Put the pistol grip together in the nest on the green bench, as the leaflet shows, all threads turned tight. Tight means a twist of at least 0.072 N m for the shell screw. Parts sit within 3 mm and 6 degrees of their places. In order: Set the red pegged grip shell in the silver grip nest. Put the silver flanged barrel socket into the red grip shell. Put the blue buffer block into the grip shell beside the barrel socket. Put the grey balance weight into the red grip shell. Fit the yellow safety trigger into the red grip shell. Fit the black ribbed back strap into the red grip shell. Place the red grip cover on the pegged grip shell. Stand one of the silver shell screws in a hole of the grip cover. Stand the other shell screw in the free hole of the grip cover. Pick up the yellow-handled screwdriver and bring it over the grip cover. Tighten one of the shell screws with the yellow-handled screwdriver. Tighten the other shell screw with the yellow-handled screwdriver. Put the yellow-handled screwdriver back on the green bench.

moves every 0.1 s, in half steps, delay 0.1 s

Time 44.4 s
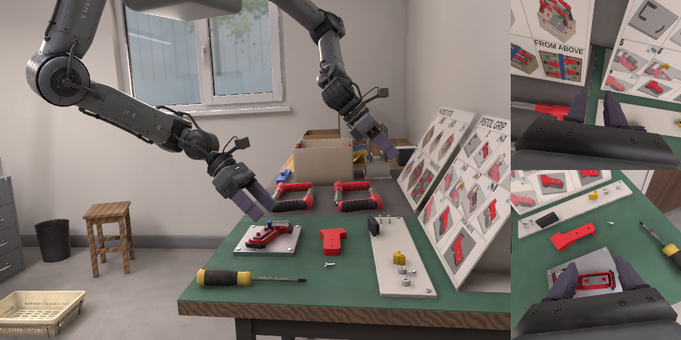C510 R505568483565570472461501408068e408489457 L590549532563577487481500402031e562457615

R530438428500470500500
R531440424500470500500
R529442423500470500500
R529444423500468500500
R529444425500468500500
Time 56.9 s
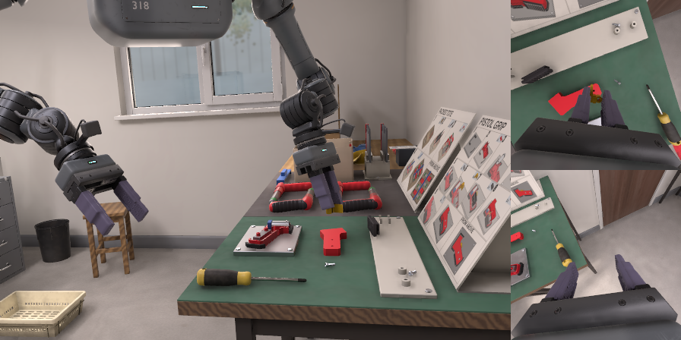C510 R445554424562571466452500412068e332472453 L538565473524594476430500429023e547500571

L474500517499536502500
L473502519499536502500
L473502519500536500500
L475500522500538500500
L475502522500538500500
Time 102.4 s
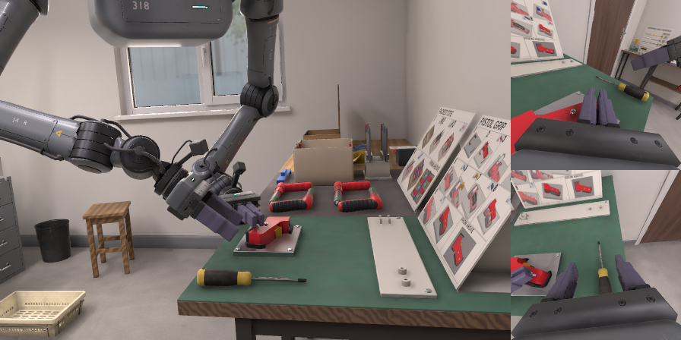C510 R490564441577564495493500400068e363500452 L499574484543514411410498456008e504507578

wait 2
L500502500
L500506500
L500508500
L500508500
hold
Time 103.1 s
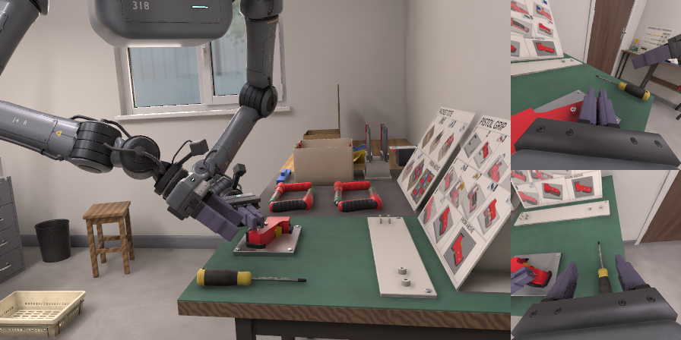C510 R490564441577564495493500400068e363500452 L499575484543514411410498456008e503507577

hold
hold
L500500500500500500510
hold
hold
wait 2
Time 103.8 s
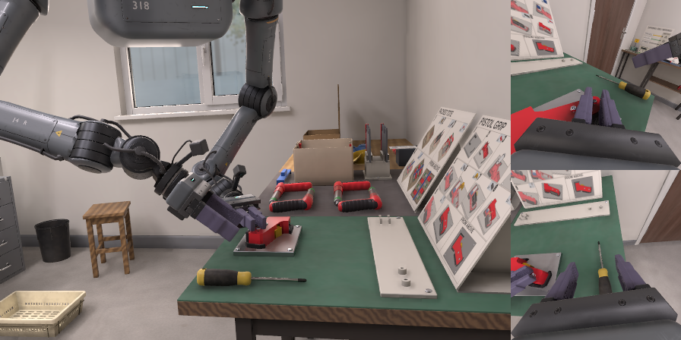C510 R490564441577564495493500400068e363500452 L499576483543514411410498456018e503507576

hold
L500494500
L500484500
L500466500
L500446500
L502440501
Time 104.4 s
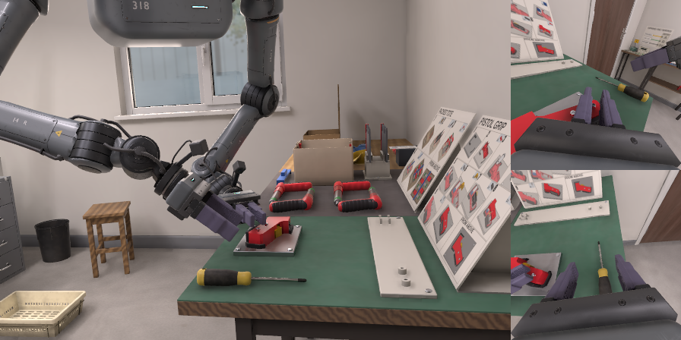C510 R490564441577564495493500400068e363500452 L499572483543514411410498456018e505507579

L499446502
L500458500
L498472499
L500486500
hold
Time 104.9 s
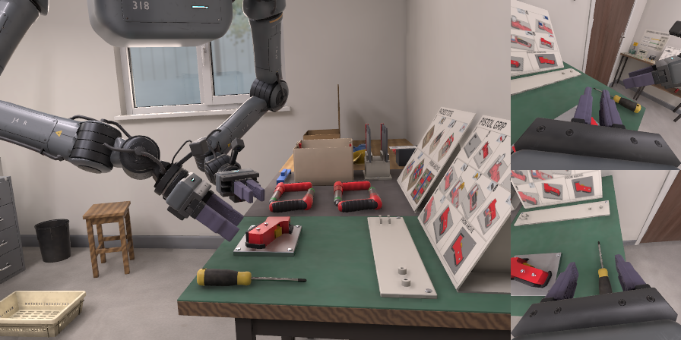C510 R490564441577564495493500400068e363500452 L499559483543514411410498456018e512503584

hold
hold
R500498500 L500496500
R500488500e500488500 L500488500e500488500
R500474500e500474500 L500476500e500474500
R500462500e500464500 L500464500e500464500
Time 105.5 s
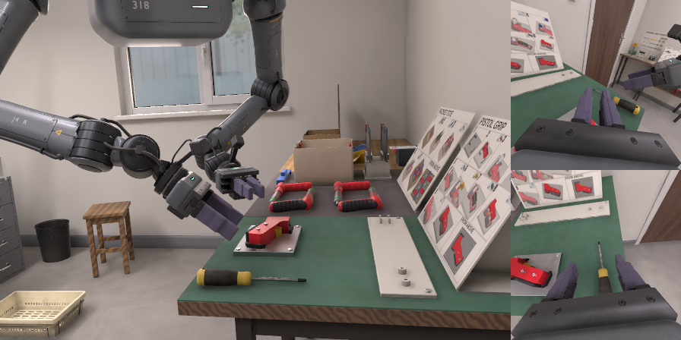C510 R490563441576564495493500400068e363499451 L499557484543514411410498456018e513502585

R500454500e499460498 L501454498e503458503
R500452500e499458498 L500450500e503458503
R500458500e500460500 L500456500e502460501
R500460500e500460500 L500462500e500460500
R500460500e500460500 L500462500e500460500
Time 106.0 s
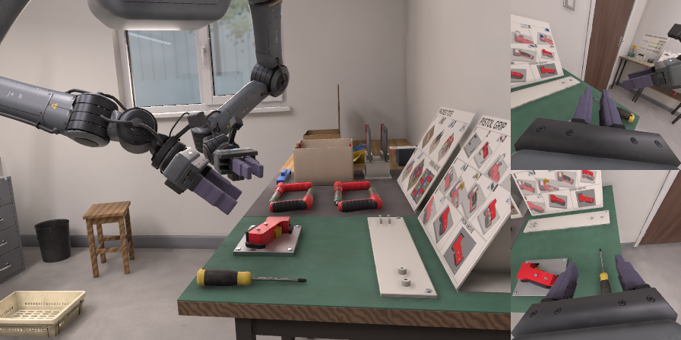C510 R490551441576564495493500400068e362488451 L499545483543514411410498456018e513491585

R501460498e500460500 L500460500e500460500
R500462500e502460501 L500460500e500460500
R500462500e502460501 L500460500e500460500
R500462500e502460501 L500462500e500460500
R500460500e500460500 L500460500e500460500
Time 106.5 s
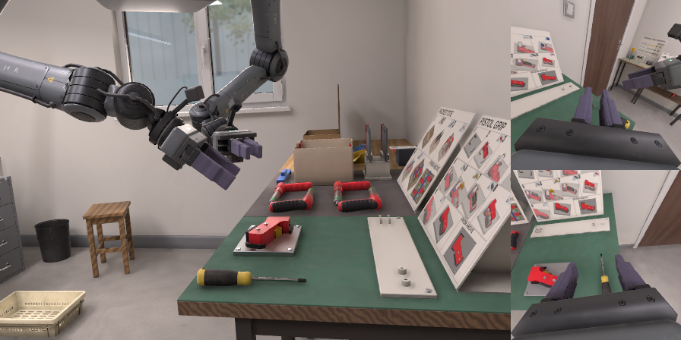C510 R490540441576564495493500400068e362477451 L499534483543514411410498456018e513480585

R500460500e500460500 L500460500e500460500
R500462500e500460500 L500462500e500460500
R500464500e502460501 L500464500e498460499
R500470500e503462503 L500470500e495462496
R500482500e503474503 L500482500e495474496
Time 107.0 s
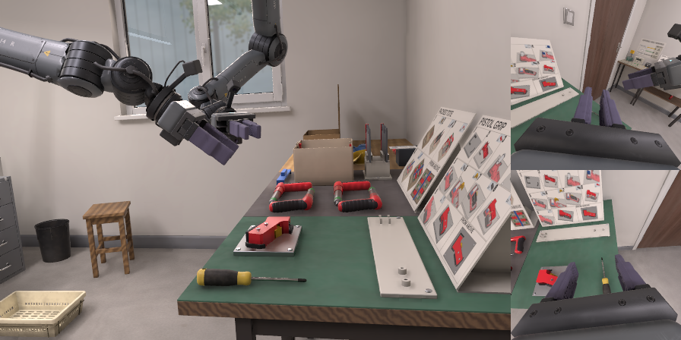C510 R490529441576564495493500400068e362465451 L499523483543514411410498456018e513469585

hold
hold
hold
R500498500
hold
B500500502
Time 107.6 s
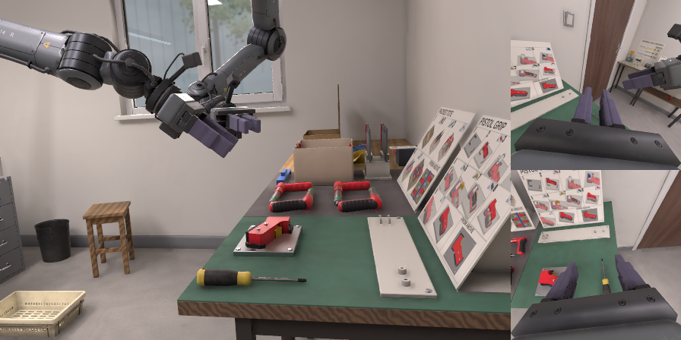C510 R490527441577564495493500400068e363462452 L499521483543514411410498456018e512466585

B501501510
B502503522
B503504534
B503506545
B504507555
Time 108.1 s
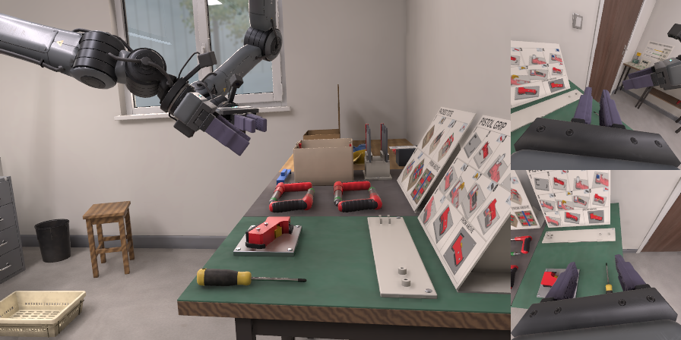C510 R498527445577564501501500400068e368462446 L504521487550514415414498449018e509466588

B504508564
B505508570
B505509573
B505509574
B505509573
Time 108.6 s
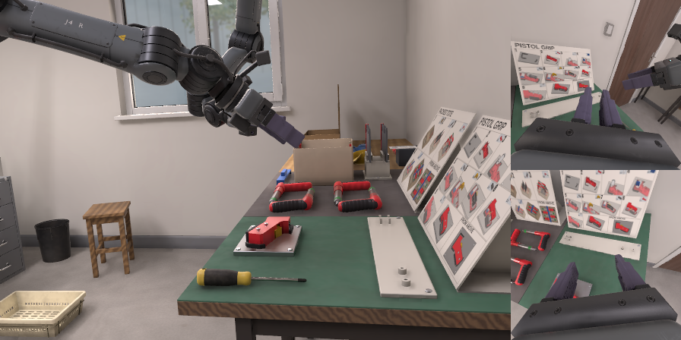C510 R521527460574564520526500404068e395462429 L516521502570514430430498429018e496466601

B505508570
B505508565
B504507558
B503506549
B503505538
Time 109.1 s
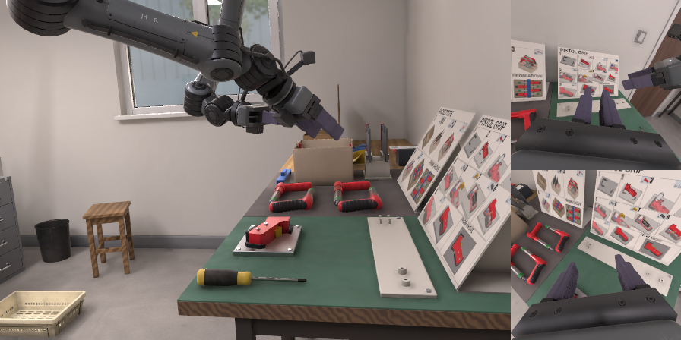C510 R540527480567564538550500413068e426462418 L524521520585514450450498414018e480466611

B502503527
B501501514
hold
hold
hold
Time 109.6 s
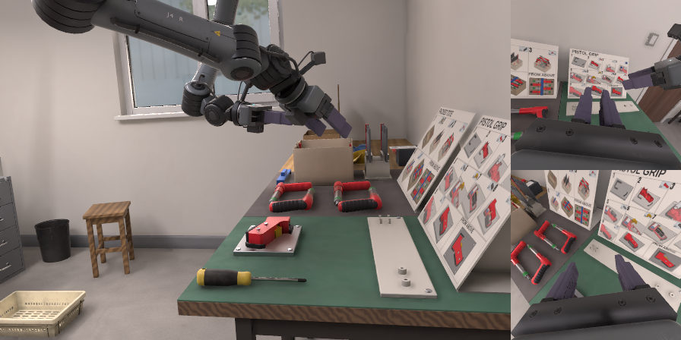C510 R544527486564564543556500417068e437462416 L525521525589514456456498410018e473466613

hold
R490506491499504502476
R477512478496508505500
R455522461495516509500
R443530445492524512500
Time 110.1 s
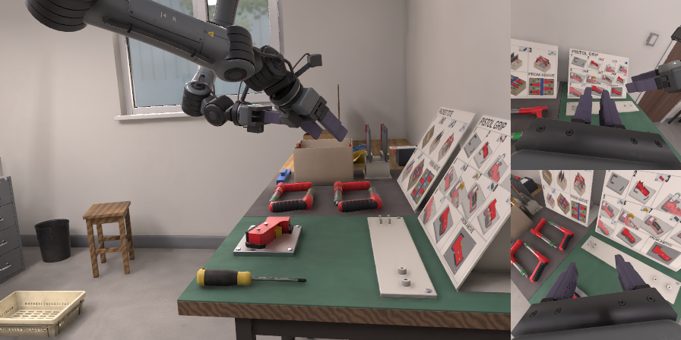C510 R540529482564567539552500414068e435461415 L525521525589514456456498410018e474466613

R431536437492526514500
R428536434493526517500
R426538434493528517500
R428538434495528517500
R427540436495528517500
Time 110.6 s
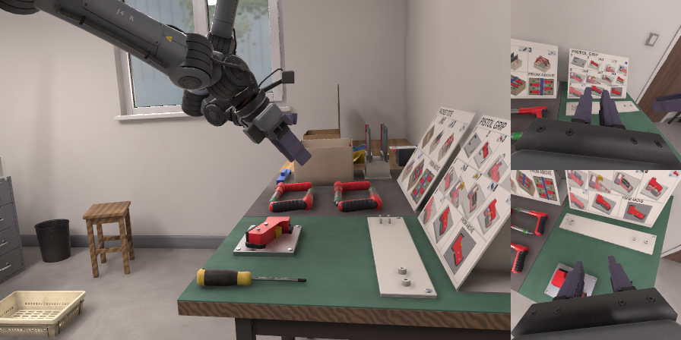C510 R521539465560578518528500404044e421455412 L525521524589514456456498410018e474466613

R428540434495528517500
R428546441497526518500
R432554442499524516500
R438562448500522515500
R446570452498520512500
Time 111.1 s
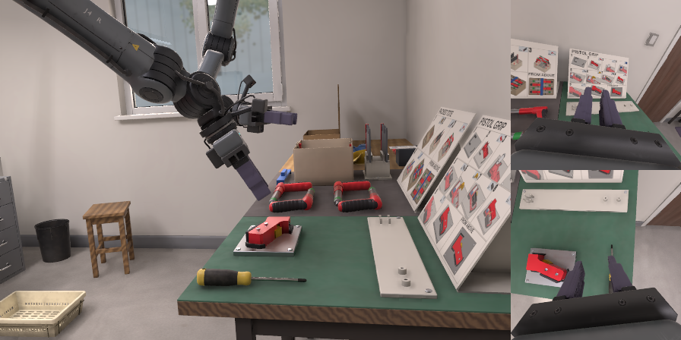C510 R501552448549587502504501400044e412449410 L525521525589514456456498410018e474466613

R455578463499518510500
R466582473500512508500
R482574484500506506500
R492560491e512532531
R497542497500502500500e507524525
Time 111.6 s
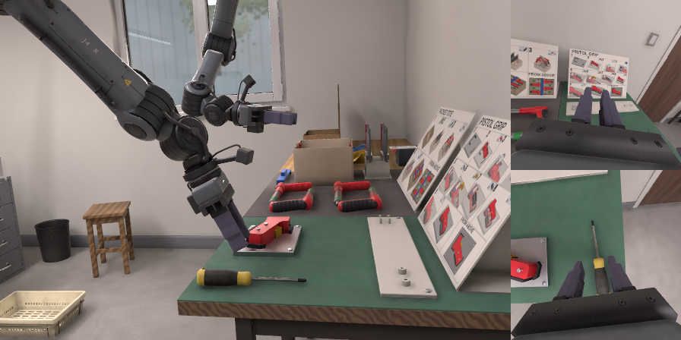C510 R492573440542591497492500400044e413455415 L525521525589514456456498410018e474466613

R498524501
R500510500
hold
hold
hold
R498514499499500502500 L500500500500500500538
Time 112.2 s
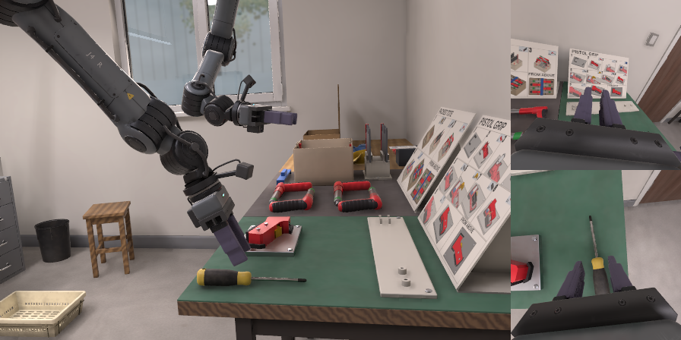C510 R491577440542591497492500400044e414458419 L525521525589514456456498410018e474466613

R498528499501500504500
R500538500
R501540498
R498534499
R498524499
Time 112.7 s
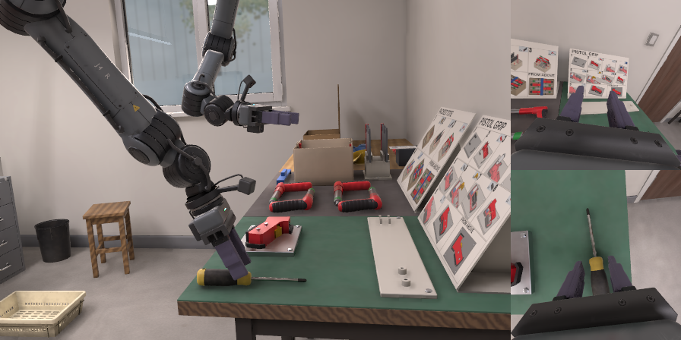C510 R491585439540591497492500400044e418462422 L525521525589514456456498410051e474466613

R500512500
hold
hold
R498500499500500500476
hold
R500500500
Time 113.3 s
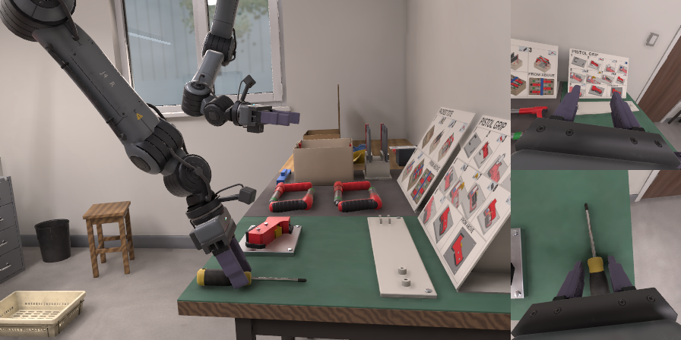C510 R491588439540591497492500400044e420464424 L525521525589514456456498410056e474466613

hold
hold
hold
hold
hold
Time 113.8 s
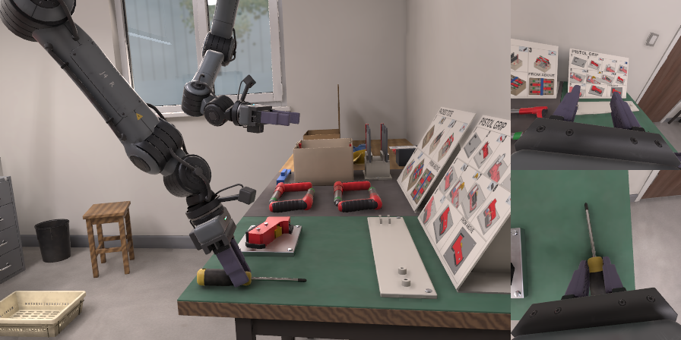C510 R491588439540591497492500400028e420464424 L525521525589514456456498410056e474466613

R500498500
R500486500500500500490
R500468500
R500442500499502502500
R502420507499504504500
R508414521502512509500
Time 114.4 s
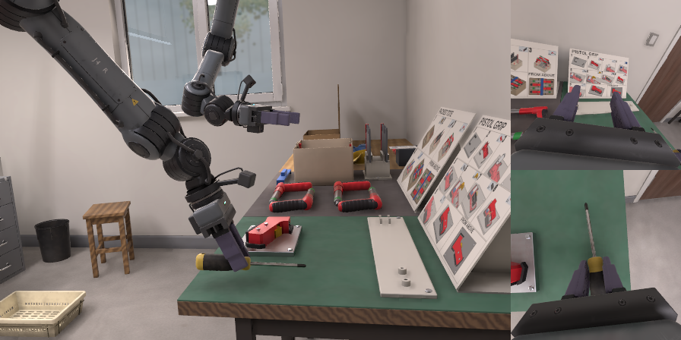C510 R491579440539592496490500400027e416460420 L525521525589514456456498410056e474466613

R514420536504522514500 L500498500
R517438547505526518500e496506513 L498488499
R518454551504526520500e505524531 L492480493501502502500
R517466553504528520500e510534543 L470490474505510510500
R518474551507528519500 L449506453511516518500
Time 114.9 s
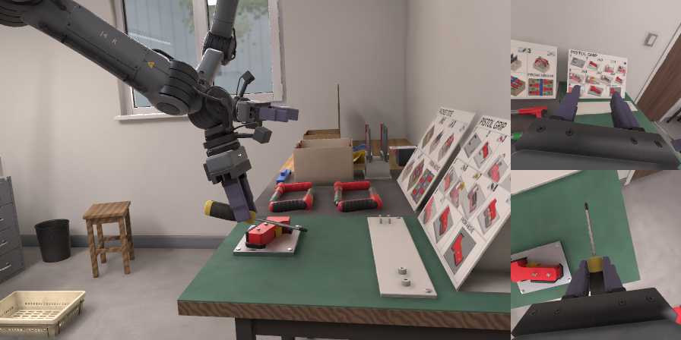C510 R495561451524597493470500405027e413458419 L524518523588516455454498411056e474465614

R518476551509528519500 L438526442515518521500
R518478551509528519500 L433540438515518521500
R517480553511526520500 L433548440515520521500
R517482553511526518500 L430550441516520522500e510518467
R519484554512528516500 L432548442517520520500e527526458
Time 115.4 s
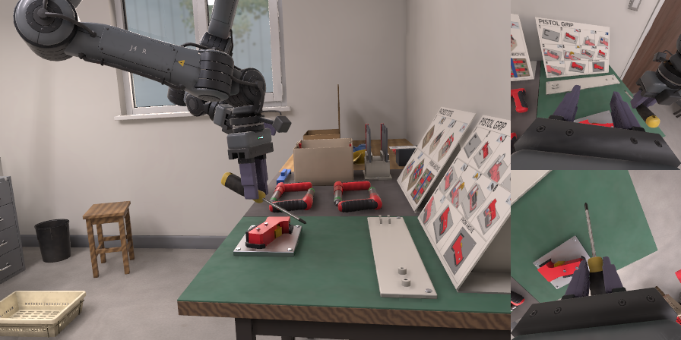C510 R500555465504600498445500416027e417470441 L506528507573539444440499420056e471466610

R518488549510526516500 L440544444516518517500e528526456
R516496543511522514500 L447538455514516515500e520522460
R510504535509518511500 L456530466511512512500e516516467
R506508523507512506500 L472520477508508509500e509508478
R505512510 L484512485505506506500e504504487
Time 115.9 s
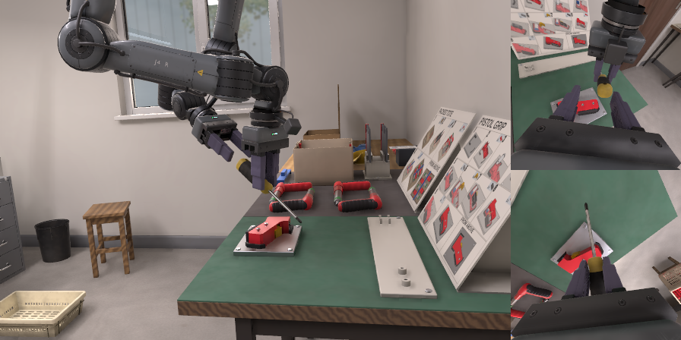C510 R504553477492599508429500430027e423476466 L491538495559555441429500430056e477472599

R503510503 Le502502494
R500504500500500500500 L499500498
hold
hold
L507508492502498501500
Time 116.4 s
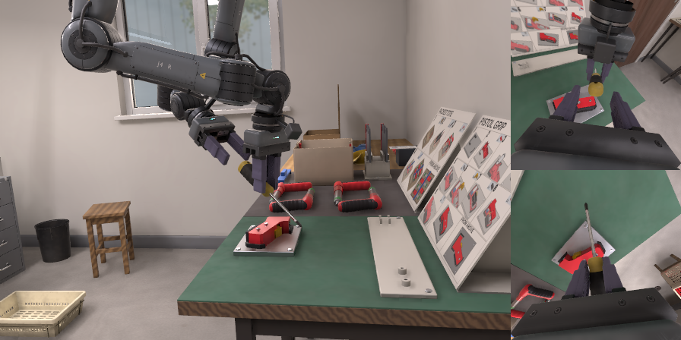C510 R504555478491599509428500431027e425476467 L490539493557557441428500431056e477473597

R500498500 L513518483
L525526474
L530532469
L531532467
L530528469
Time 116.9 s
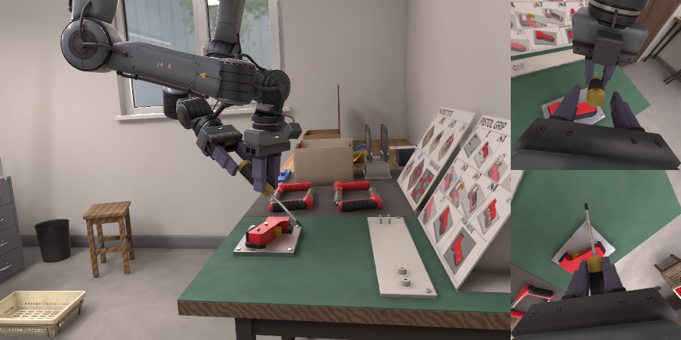C510 R504555478491599509428500431027e425476467 L495545487557557442428500430056e479474591

L521520479
L512514487
L506508495
hold
hold
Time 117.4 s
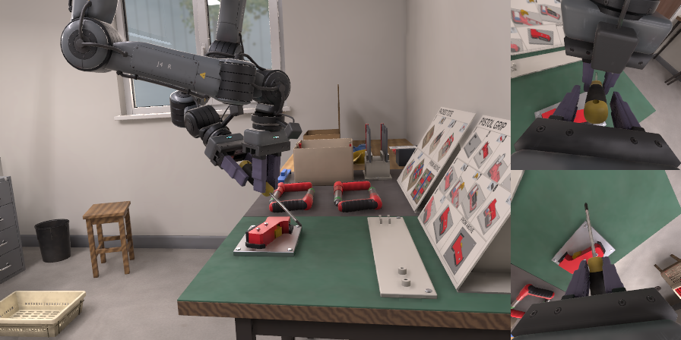C510 R504555478491599509428500431027e425476467 L499550483557558442428500430056e481476586

L500500500500500500460
L500500500500500500460
L500500500500500500460
hold
L500500500500500500460
L500500500500500500467
hold
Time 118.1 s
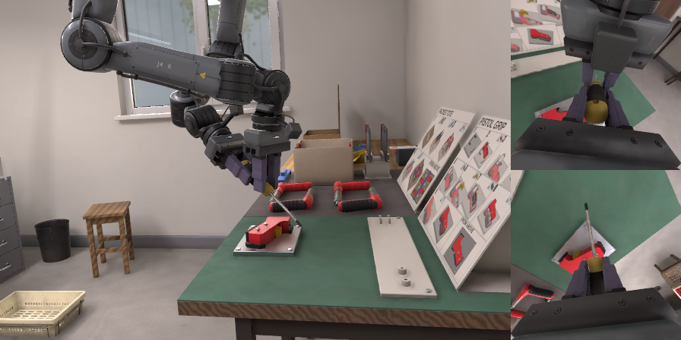C510 R504555478491599509428500431027e425476467 L499550483557558441428500430033e481476586

hold
hold
hold
hold
hold
R500500500500500500525
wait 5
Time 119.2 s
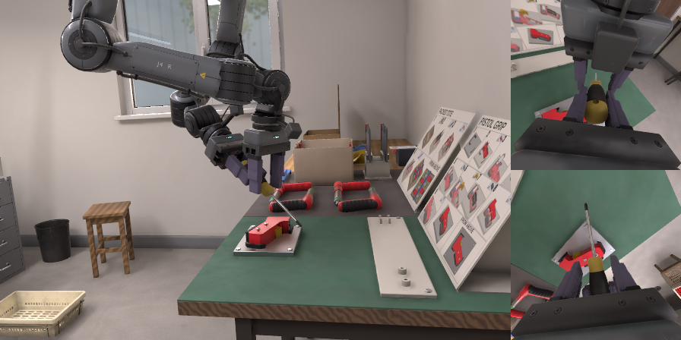C510 R504555478491599509428500431052e425476467 L499550483557558442428500430033e481476586

R502492501
R502480499
R504458495
R504430493
R494432477495494496500
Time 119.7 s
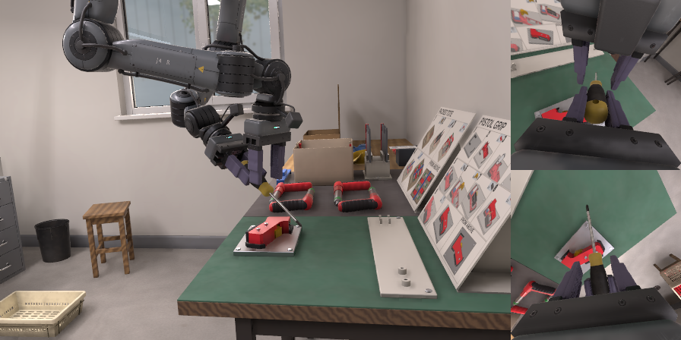C510 R505548477492599509428500431052e424476471 L499550483557558442428500430033e481476586

R475462451488486490500
R460492432484480485500 L498498499501500502500
R458512431485476481500e424472371 L500494500505500506500
R457524435485476481500e428454343 L505490504510500509500e514502510
R457528435485478479500e443436336 L506484508518500518500e528504513
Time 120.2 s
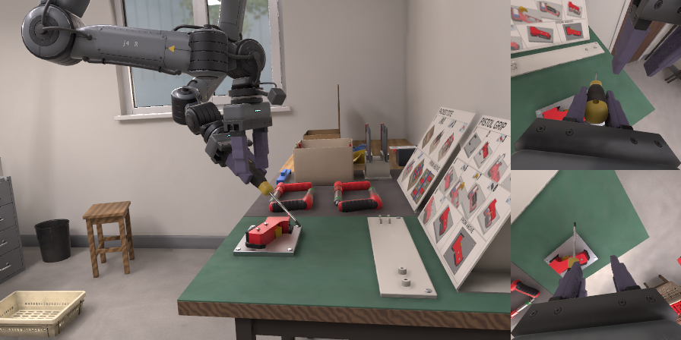C510 R497542463504600497440500420052e411471459 L500549483555561443428500430033e481476587

R458528433488476478500e457424351 L507478511522500523500e539504510
R456528432488476478500e469420374 L507478512526500525500e546506501
R455528434490478478500e478424401 L504478514526500525500e557508490
R457526435490478478500e480434429 L504476514526500525500e567506480
R461522442490478478500e480446454 L506476514526500525500e568504475
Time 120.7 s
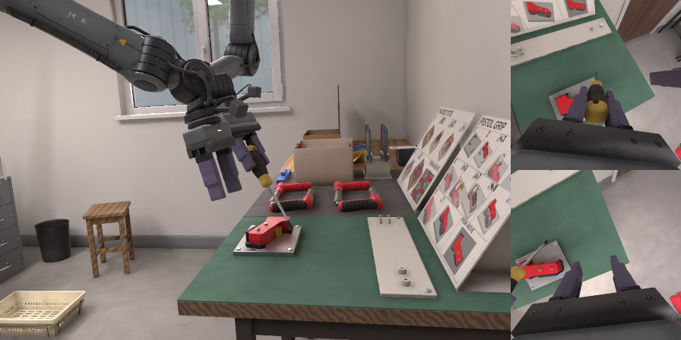C510 R485550445526596489459500409052e400452422 L501543487539583460428500430033e493477588

R468518453493482481500 L506476514526500525500e564502474
R477514466496488486500 L506476514528500525500e559498476
R486510477497492491500 L506476514527500527500e545496482
R491506487 L506476514526498525500e522500490
L504480514526498525500e494502492
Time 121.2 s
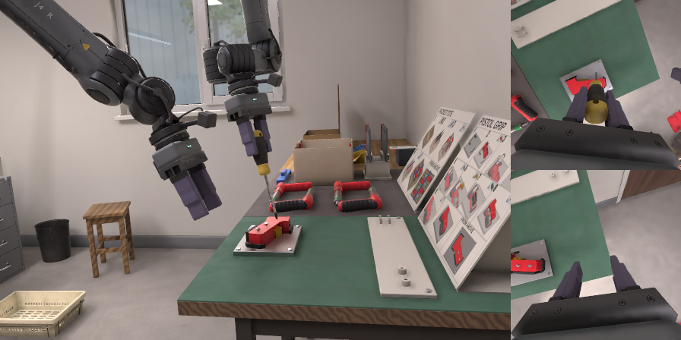C510 R478554434540591488472500404052e396442414 L502536491516597483428500430033e509477582

R500500500500500500500 L503488509523500522500e475504492
L503504511520500518500e462504493
L502516509513500512500e462504493
L501522504e473502498
R500500500 L502518501500480500500e482502503
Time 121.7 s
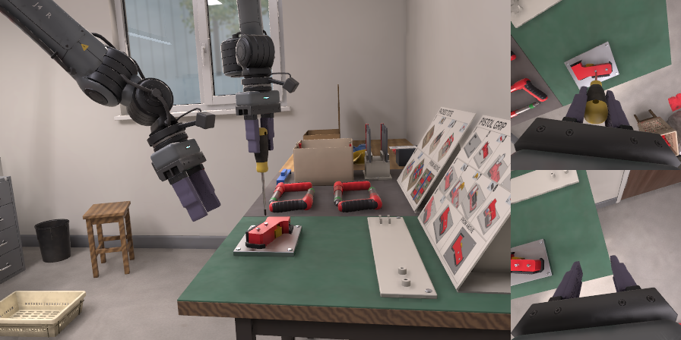C510 R478554434540591488472500404052e396441414 L503537493500600500428500430033e503478580

L502508499500436500500e493500504
L500502500500404500500
L500500500500394500500
L500500500500392500500
L500498500500392500500
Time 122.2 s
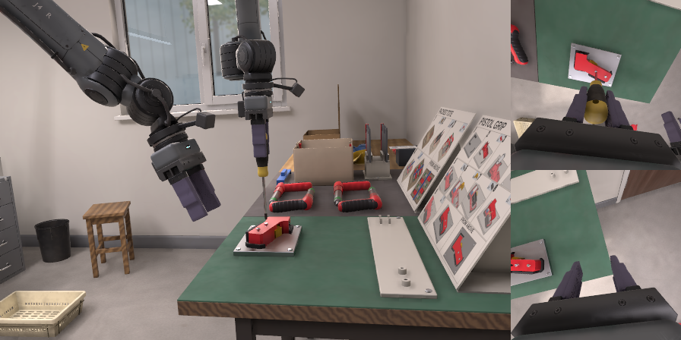C510 R478554434540591488472500404052e396441414 L503538493500600500494500400033e500478580

L500498500500392500500
L501500498502394501500
L501500498502394501500
L500500500500392500500e507500483
L500500500500392500500e504500495
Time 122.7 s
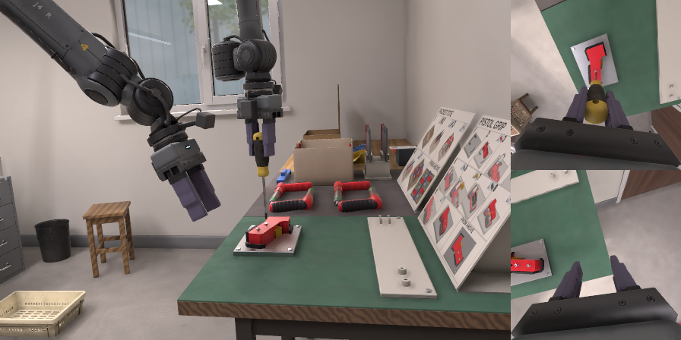C510 R478554434540591488472500404052e396441414 L503538493500600500583500444033e502478574

L500500500502394501500e502500501
L500498500502394501500e502498501
L500498500500392500500e500500500
L500500500500392500500e499500502
L500500500500392500500e500500500
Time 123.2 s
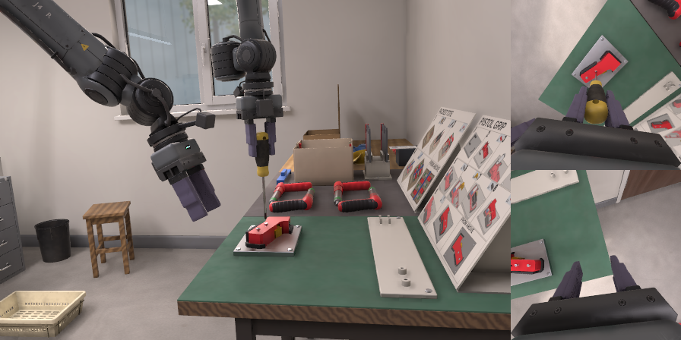C510 R478554434540591488472500404052e396441414 L503538493500600500591500542033e502478573

L500500500500392500500e500500500
L500500500500392500500e500500500
L500500500500392500500e499500502
L500498500500392500500e500500500
L500498500500392500500e500500500
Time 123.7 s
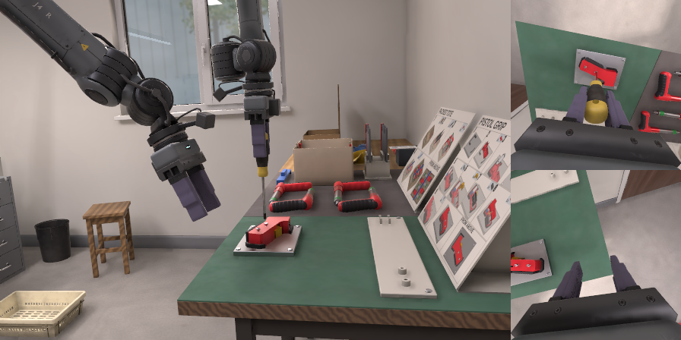C510 R478554434540591488472500404052e396441414 L503538493500600500510500599033e502478573

L500500500500392500500e500500500
L500500500500392500500e499500502
L500500500500392500500e502500501
L500500500500392500500e502500501
L500500500500392500500e500500500
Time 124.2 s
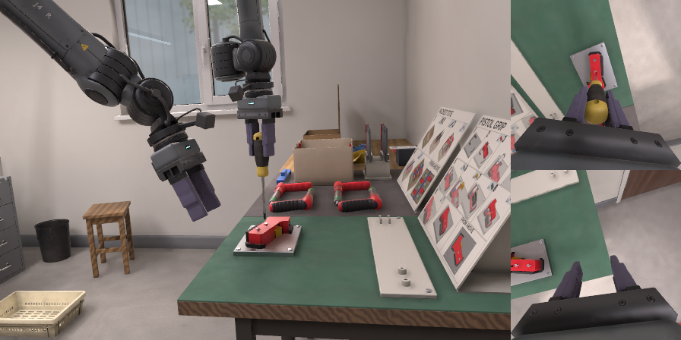C510 R478554434540591488472500404052e396441414 L503538493500600500420500560033e502478573

L500498500500392500500e499498502
L500498500500392500500e500498500
L500500500500412500500
L500500500500456500500
hold
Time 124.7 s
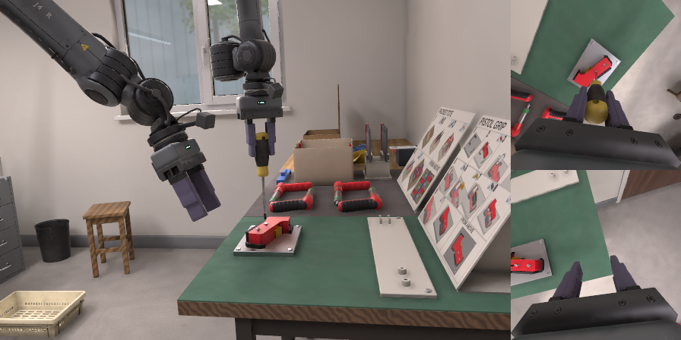C510 R478554434540591488472500404052e396441414 L503538493500600500404500474033e502478573

hold
L500500500500500500500
L500502500502498499500
L500504500504500499500
L501506498504500499500
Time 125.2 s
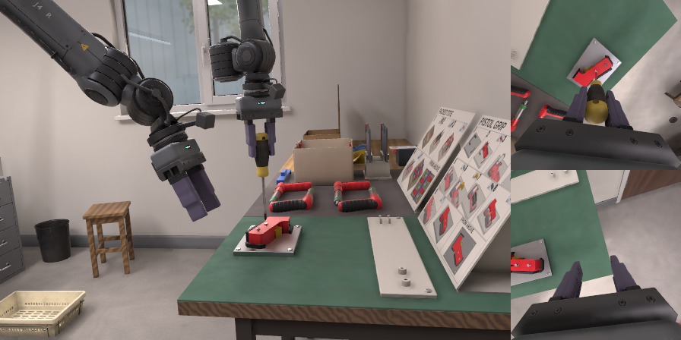C510 R478554434540591488472500404052e396441414 L503539493500600501404501472033e503478572

L501508498
L500510500
L498510499
L498506499498520499500
L500504500500562500500
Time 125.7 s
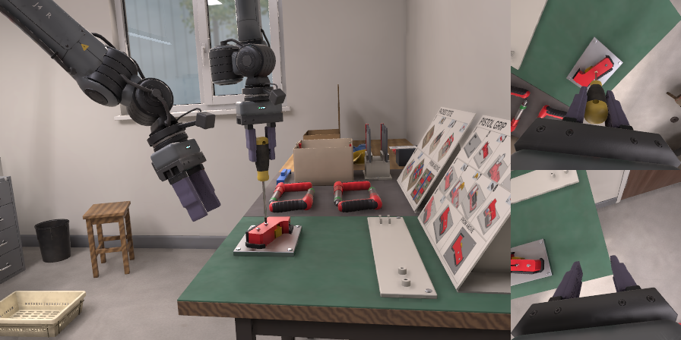C510 R478554434540591488472500404052e396441414 L503541493500600502404501474033e501478571

L502500501500592500500
L499500502500600500500
L499500502501602498500
L499500502501602498500
L502500501500602500500
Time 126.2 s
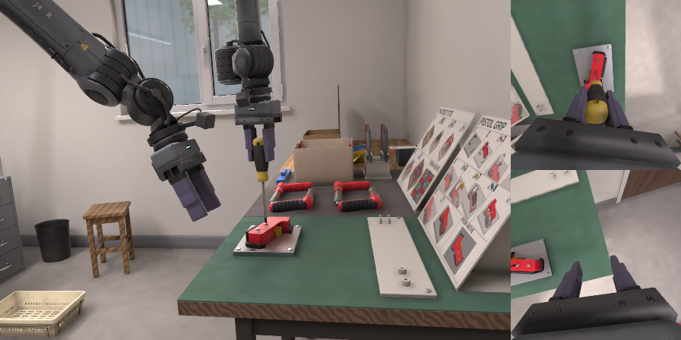C510 R478554434540591488472500404052e396441414 L503541493502600501418501558033e500478577

L502500501500602500500
L500500500500602500500
L500502500500600500500
L499502502500600500500
L499502502498602499500
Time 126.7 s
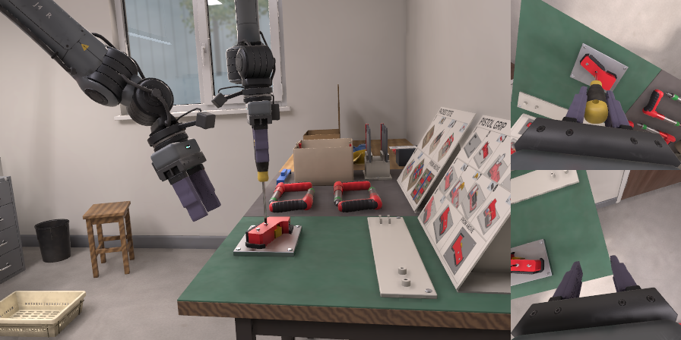C510 R478554434540591488472500404052e396441414 L503541493501600499502501600033e499478583

L499502502498602499500
L500502500500602500500
L500502500501602498500
L500502500500602500500
L502502501500582500500
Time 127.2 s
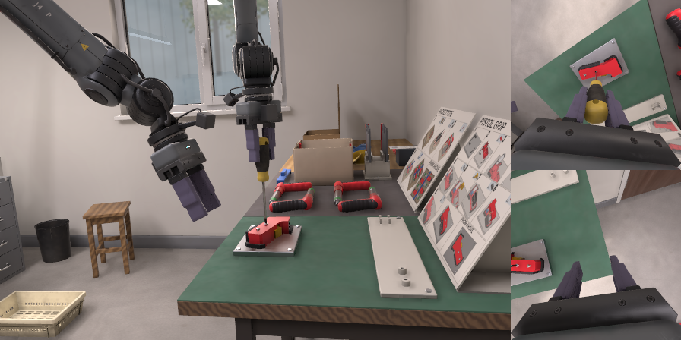C510 R478554434540591488472500404052e396441414 L503541494500600498585501553033e498478585

L500502500500540500500
L500502500500510500500
hold
hold
L500496500502490501500
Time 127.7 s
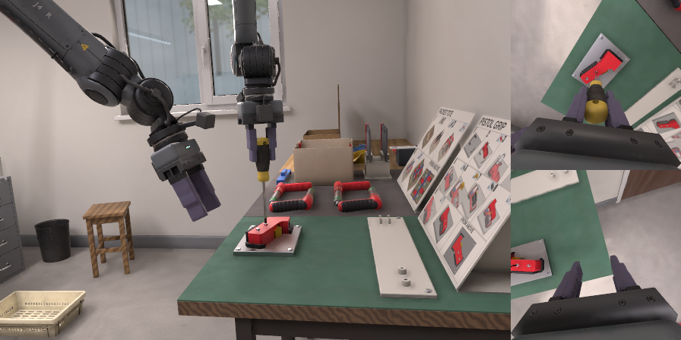C510 R478554434540591488472500404052e396441414 L503541494499600497596501528033e497478585

L500492500502476501500
L498492499500444500500
L500496500500412500500
L500500500500400500500
L500500500501398498500
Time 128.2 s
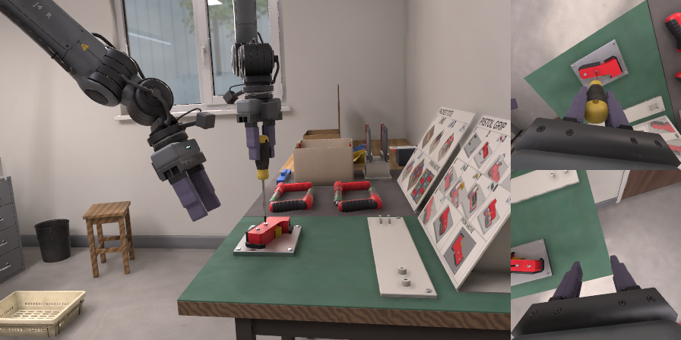C510 R478554434540591488472500404052e396441414 L503540494500600498570502571033e497478585

L500500500501398498500
L500500500500398500500
L498498499500398500500
L499498498500398500500
L501500498500400500500
